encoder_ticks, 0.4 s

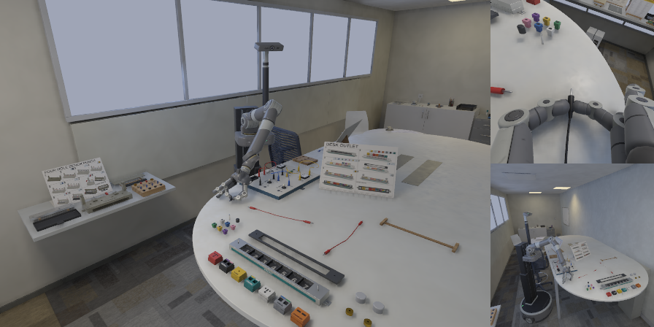R joints -17 64 -42 90 19 -2 115, 796 -266 25, 54 -54 -65, -62 -78 13, 4, tips 0 -17 158, 30 103 173, 0 11 161, -30 97 175. Torso joints 973. Base. Camera 2302 -458 798, -92 17 -35, 19 98 -2
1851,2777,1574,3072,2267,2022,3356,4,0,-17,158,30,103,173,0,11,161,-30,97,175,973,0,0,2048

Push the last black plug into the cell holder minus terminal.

1885,2682,1616,3088,2208,2086,3283,1,0,-6,151,30,108,170,0,-6,149,-30,92,177,973,0,0,2048
